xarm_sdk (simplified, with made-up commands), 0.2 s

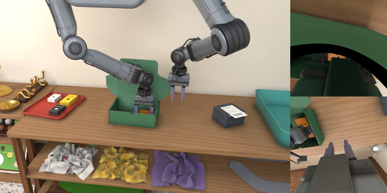R 126 -271 1023, 0 0 -100, 2 -100 0, 35. L 172 -105 884, 0 0 -100, 1 -100 0, 69. Base. Camera -966 -308 1544, 89 16 -43, 18 -98 1
right.set_servo_cartesian([126.2, -270.6, 1022.5, 179.9, -0.3, 0.9])
right.set_gripper_position(313)
left.set_servo_cartesian([172.1, -104.8, 883.8, 179.8, 0.2, 0.3])
left.set_gripper_position(627)
base.move(0.0, 0.0, 0.0)

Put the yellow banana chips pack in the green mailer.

right.set_servo_cartesian([126.2, -270.4, 1022.6, 179.9, -0.3, 0.9])
left.set_servo_cartesian([172.3, -105.2, 913.9, 179.8, 0.2, 0.3])
base.move(0.1, -0.1, 0.0)
